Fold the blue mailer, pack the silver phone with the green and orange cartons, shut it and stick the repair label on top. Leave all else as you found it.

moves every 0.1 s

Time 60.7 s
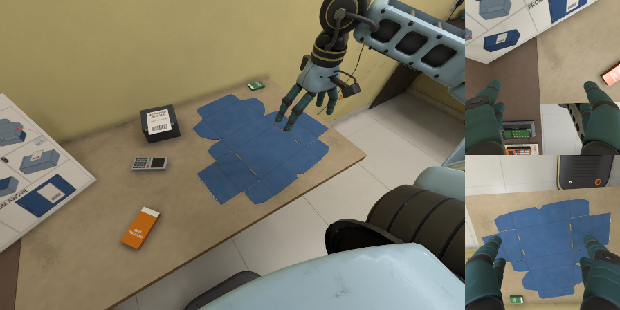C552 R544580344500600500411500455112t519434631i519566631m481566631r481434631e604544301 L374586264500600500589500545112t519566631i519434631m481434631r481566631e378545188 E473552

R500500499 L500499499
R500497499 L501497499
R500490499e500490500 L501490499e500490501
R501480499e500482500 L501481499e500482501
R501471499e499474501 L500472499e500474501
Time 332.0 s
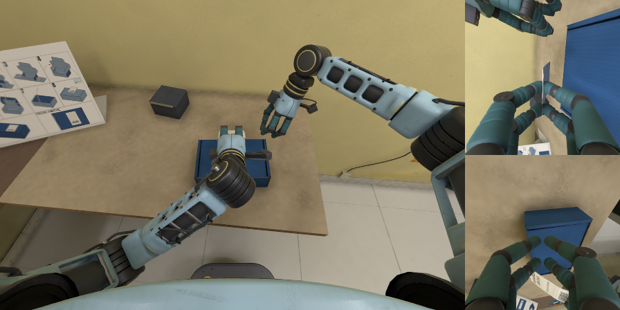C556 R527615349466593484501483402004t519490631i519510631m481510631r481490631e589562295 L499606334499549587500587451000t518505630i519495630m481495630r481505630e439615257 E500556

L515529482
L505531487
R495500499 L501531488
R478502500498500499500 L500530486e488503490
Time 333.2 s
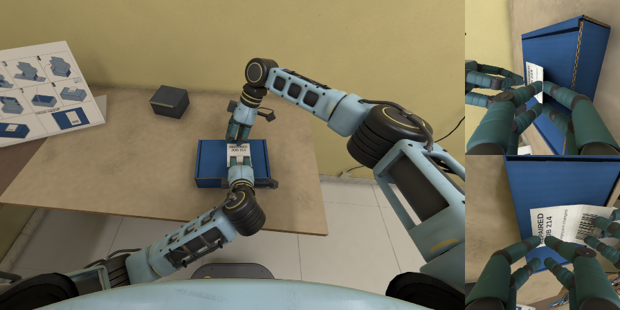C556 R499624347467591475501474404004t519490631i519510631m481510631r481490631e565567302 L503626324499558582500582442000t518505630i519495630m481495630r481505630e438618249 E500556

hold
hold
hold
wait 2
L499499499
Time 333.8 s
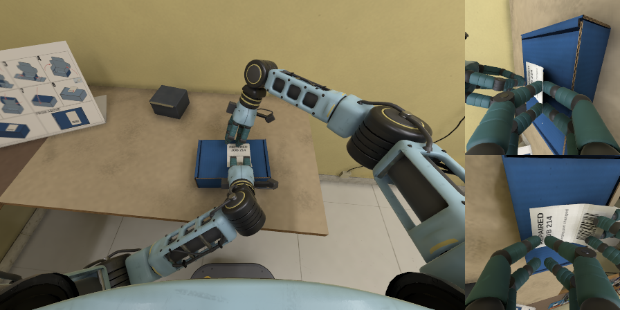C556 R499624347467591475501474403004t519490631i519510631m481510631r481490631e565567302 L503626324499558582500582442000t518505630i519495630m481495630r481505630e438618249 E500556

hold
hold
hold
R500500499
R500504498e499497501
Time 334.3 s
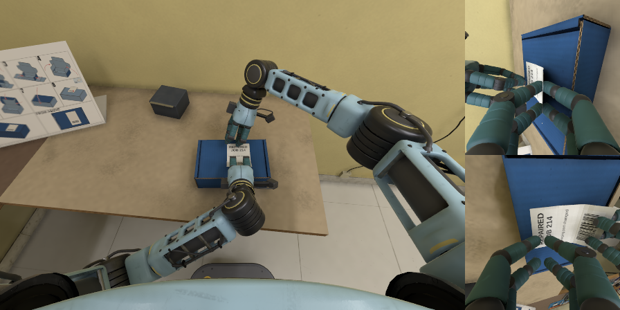C556 R499624347467591475501474403004t519490631i519510631m481510631r481490631e565567302 L503626324499558582500582442000t518505630i519495630m481495630r481505630e437618249 E500556

R500508496 Lt500483491i500529480m500528480r500474482
R500509496 L500498498498500500500t500494498i500511495m500510495r500490496
R500509497 L500497498496500500500t500501500i500499500m500499500r500501500
L500496499495500500500t500503500i500497500m500497500r500503500
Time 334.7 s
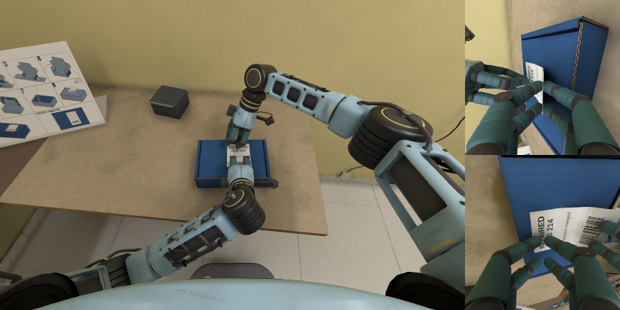C556 R499627347467591475501474403002t518492630i519510631m481510631r481490631e566567302 L503626324499560580500580440000t518506630i519494631m481493631r481506630e438618249 E500556

R501504498t500498501 L499496502494500500500t500505500i500495500m500495500r500505500
R507496497499501504500 L499496504493499500500t500517500i500482500m500483500r500517500
R518488495498503510500t500496502 L500496505492499500500t500520500i500484500m500485500r500520500
R540488491496505518500 L500497505491499500500t500519500i500488500r500519500
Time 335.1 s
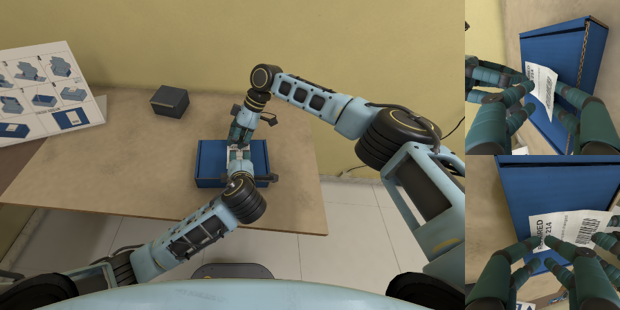C556 R502625346461589475501473404004t518490631i519510631m481510631r481490631e569567301 L503625325499566575501575434028t518523630i519479631m481480631r481522631e441617250 E500556

R557492486495507523500 L501497504489500500500t500512499m500495500r500513499
R550501487495506519500t500501500 L500497505487500500500i500499500r500508499
R530508491 L500497505484500500500t500495499i500511497m500510497r500491498
R510512496 L499498505482500499500t500481496i500525490m500525490r500472492
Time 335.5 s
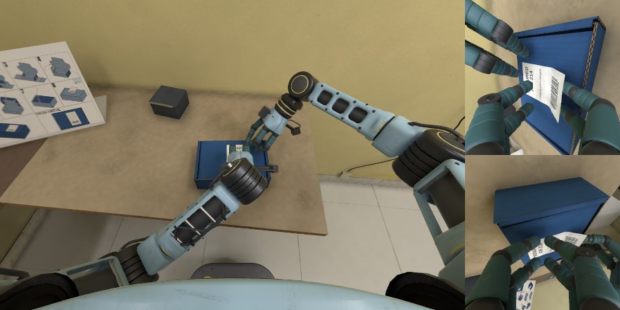C556 R515625343444579474501470405004t518490631i519510631m481510631r481490631e587572293 L503625327499577564501564423030t518528629i519482630m481482630r481527630e445616253 E500556

R501512499 L498500505480500499500t500472492i500536481m500536481r500459483
R499509499 L499501504479500499500t500477492i500530483m500529483r500466484e517490523
Rt501497501 L499503503479500500500t500490498i500514494m500515494r500482493e511488528
Rt501495502 L500503503479500500500t500497501i500503500m500506499r500491498e507486531
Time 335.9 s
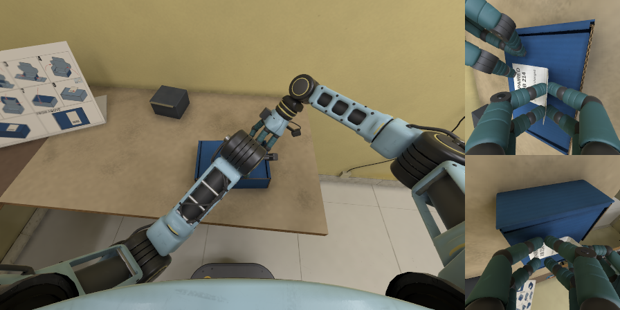C556 R516627344443578474501470405000t517494629i519510631m481510631r481490631e587574293 L503626328499590544501544410000t518512627i519500624m481498624r481510626e451613260 E500556

Rt502494502 L499503501479500500500t500501503i500498503m500501502r500497501e506486528
L500502498481500500500t500504502i500496503m500497502r500500501
Rt502492503 L501502496483500499500t500506502i500494503m500496502r500503502e501489521
L503500495489501499500t500506502i500492503m500495502r500505502e483486530
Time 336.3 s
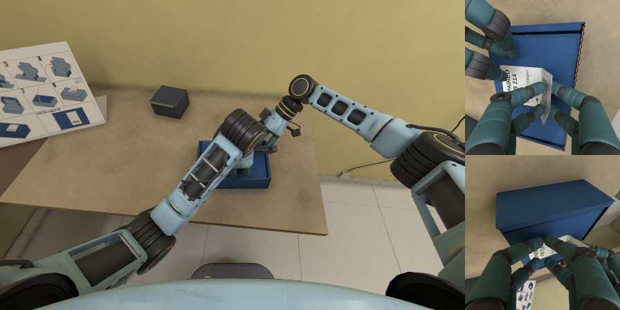C556 R516627343443578474501469405000t518494629i519510631m481510631r481490631e587574293 L503627327500597524501524403003t518515629i519495627m481495627r481512628e454609268 E500556

Rt503491504 L501500492493500499500t500506502i500492503m500494502r500506502e465481539
Rt503490504 L498500487496500500500i500493503m500493503r500505502e466484531
Rt503489505 L496500484i500495502m500493503e476492516
Rt503488505 L497497481500500500500t500502500i500496501r500503501e485497506
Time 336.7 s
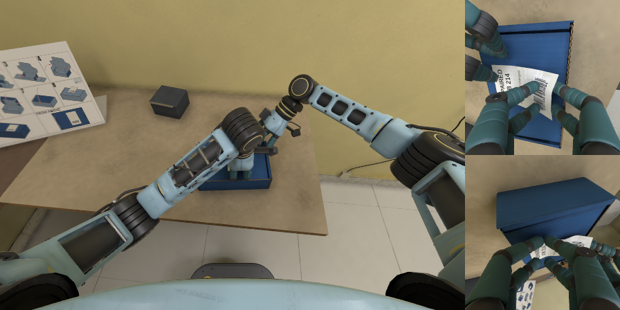C556 R516627343443578474501469405000t519495629i519510631m481510631r481490631e587574293 L503626323500598520501520402014t518519630i519488630m481488630r481517630e444605277 E500556

Rt502487505 L499493479502500500500t500501500i500500501m500499501r500499500e486497505
Rt502485506 L500494484503500500500t500504500i500490501m500489501r500506500e488496506
Rt502485505 Lt500503501i500490501
Rt502484506
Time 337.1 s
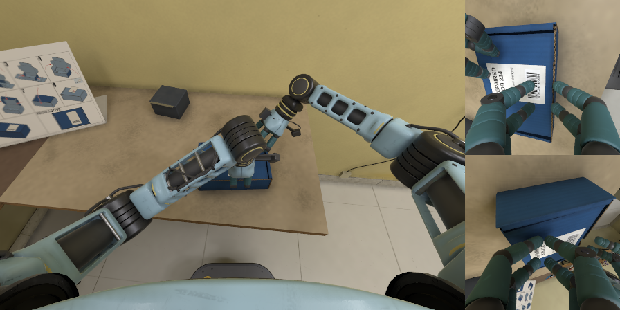C556 R516626343443578474501469405000t519494629i519510631m481510631r481490631e587574294 L503625318500597523501523403026t518522631i519480631m481479631r481522631e440604279 E500556

Rt502484506
Rt502483506 L499500500
Rt502482505
R500503499t502481505 L491492498t500510500i500490500m500490500r500510501e485490511
R500494499 L475479493e463475524
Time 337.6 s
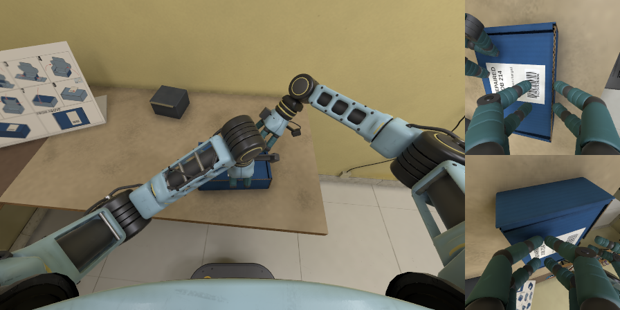C556 R516626343444578474501469405001t519493630i519510631m481510631r481490631e587573294 L503624318500597523501523403033t518525632i519476631m481475631r481525631e439603280 E500556

R497490499503499496500t502469503i500510500m500510500r500490500 L457471492e444466527
R491491499507498488500t501469502 L443470493r500504500e435464519
R484494498511497480500t500476500 L436474497e430462508
R481497497513496476500t500486499 L433477500e428457500
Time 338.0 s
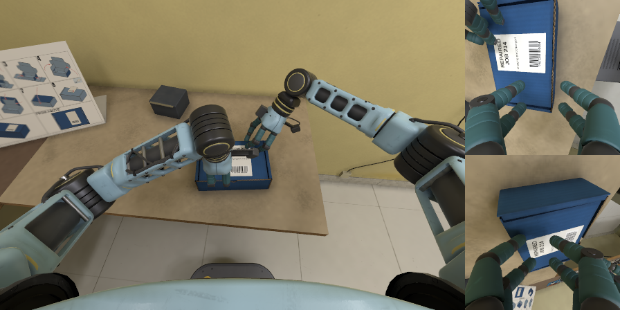C556 R514623342453585478499474403037t520466633i519519631m481518631r481482631e587570294 L487615316500597524501524403049t518533631i519468631m481467631r481533631e419592286 E500556

R480497497513496475500t500495499 L432480502e427451492
R480497496514496475500t499513499 L432481502e428446483
R481497495514496474500t499518499 L432481502e434449473
R481499495514496474500t499517499 L433480502e442457464
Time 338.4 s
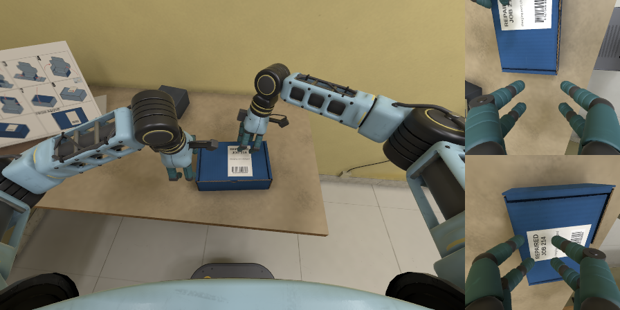C556 R508623342480597490499490401034t519471632i519520631m481520631r481480631e579564299 L465609317500597524501524403049t518533631i519467631m481467631r481533631e395576281 E500556

R483504494512497478500 L444483501
R487512493 L465489501
R493518493504499494500
R498521495501500498500e493505500
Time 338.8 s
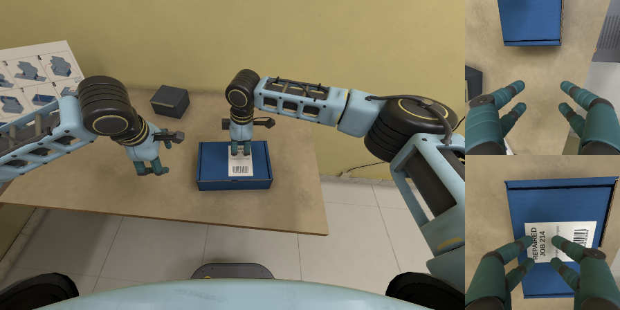C556 R504626340500600500500500400025t519480631i519520631m481520631r481480631e571562302 L451604318500597523501523403049t518533631i519467631m481467631r481533631e385568273 E500556

R501517498
hold
R500504498
R500496498
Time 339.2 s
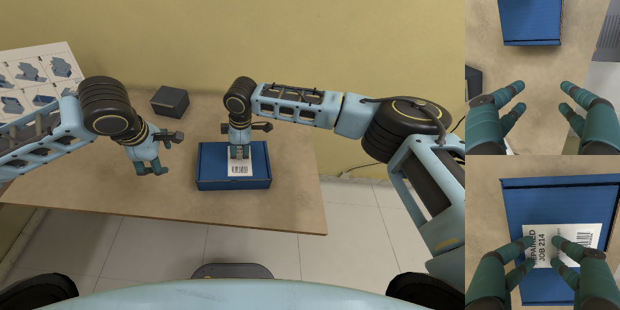C556 R504629341500600502500502400024t519480631i519520631m481520631r481481631e569562303 L451605318500597523501523403049t518533631i519467631m481467631r481533631e384568273 E500556

R501491491r500499501
R501488479
R501491467
R501498462
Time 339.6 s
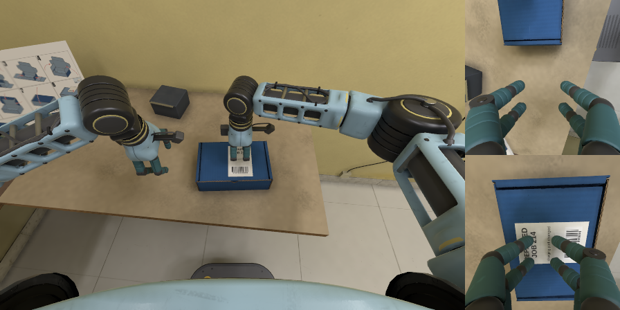C556 R504626335500600501500501400024t519480631i519520631m481520631r481479631e573561301 L451605317500597523501523403049t518533631i519467631m481467631r481533631e385568272 E500556

R501508468
R501515480
R501516491
R501511497
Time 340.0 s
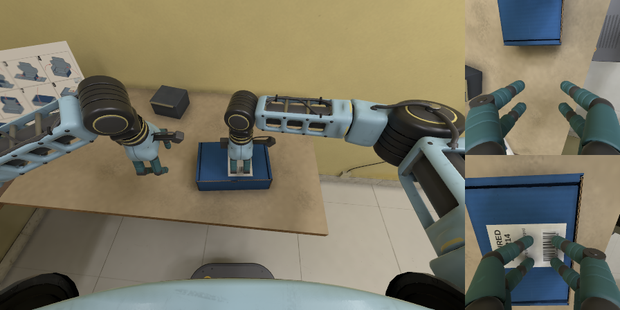C556 R504629327500600501500501400024t519480631i519520631m481520631r481480631e575563301 L451605318500597523501523403049t518533631i519467631m481467631r481533631e384568272 E500556

R503495498t500487500i500511500m500512500r500487500
R508473498t500483500i500513500m500513500r500484500
R522456501499500502500t500483499r500483499e524478496
R541452501499500505500t500495500m500506500r500493500
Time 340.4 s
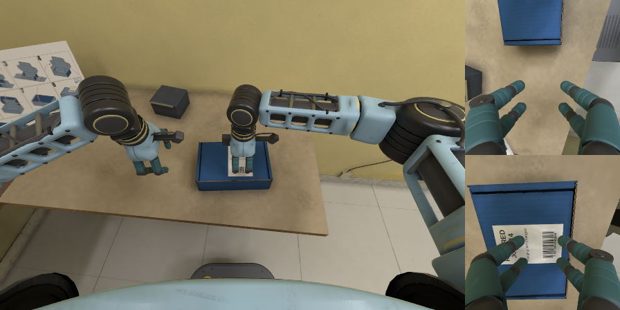C556 R506623327500600501500501400050t519465631i519531631m481530631r481467631e578560300 L451605318500597523501523403049t518533631i519467631m481467631r481533631e385568272 E500556

R558459501499500508500t500501500r500499500
R569467502499500509500t500504500r500503500
R573471503499500510500
R574474503499499510500t500501500
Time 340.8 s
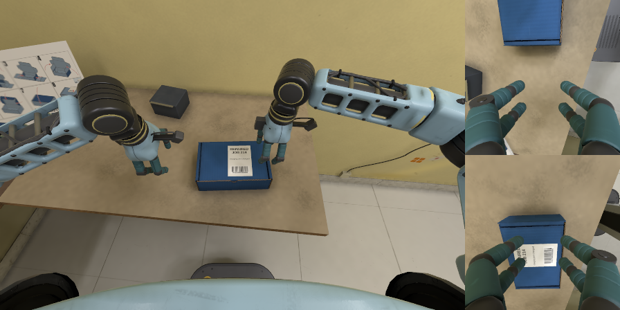C556 R526611328490599500500500400050t519467631i519533631m481533631r481466631e598555291 L451604318500597523501523403049t518533631i519467631m481467631r481533631e384568272 E500556

R561479502500499508500
R539486501
hold
L499500499
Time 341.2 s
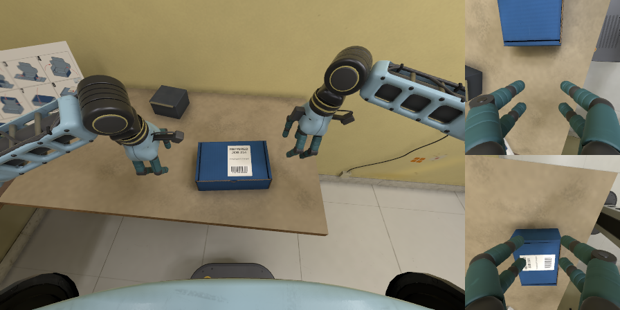C556 R541605329482598501501501400050t519467631i519533631m481533631r481467631e609554280 L451604318500597523501523403049t518533631i519467631m481467631r481533631e384568273 E500556

hold
hold
hold
hold
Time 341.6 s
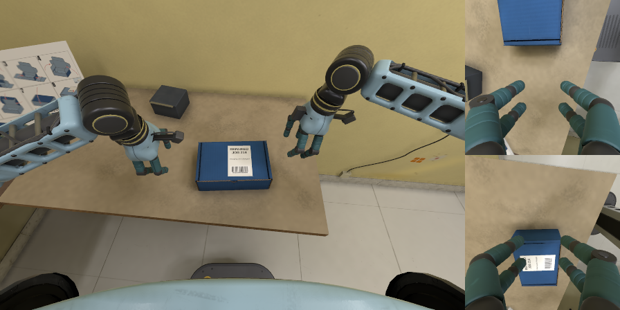C556 R541605329483599500501500400050t519467631i519533631m481533631r481467631e610554280 L451604318500597523501523403049t518533631i519467631m481467631r481533631e384568272 E500556

hold
hold
hold
hold
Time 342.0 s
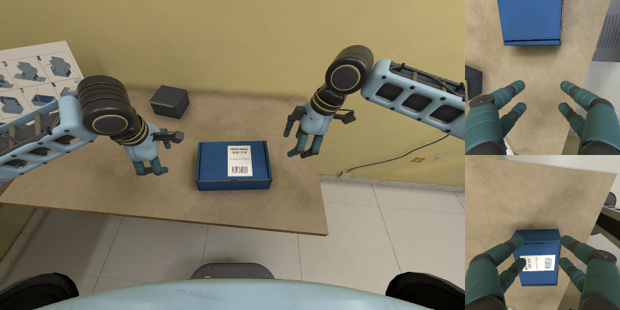C556 R541605329483599500501500400050t519467631i519533631m481533631r481467631e610554280 L451604318500597523501523403049t518533631i519467631m481467631r481533631e384568272 E500556

hold
hold
hold
hold
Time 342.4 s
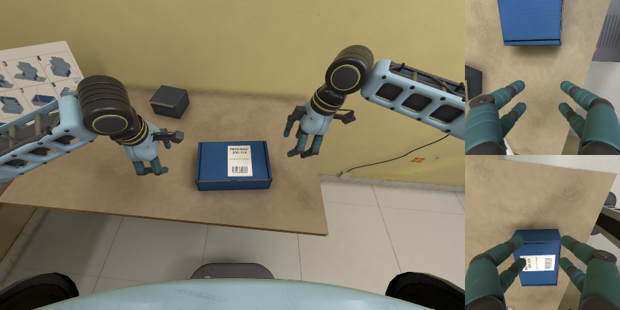C556 R541605329483599500501500400050t519467631i519533631m481533631r481467631e610554280 L451604318500597523501523403049t518533631i519467631m481467631r481533631e384568272 E500556

done
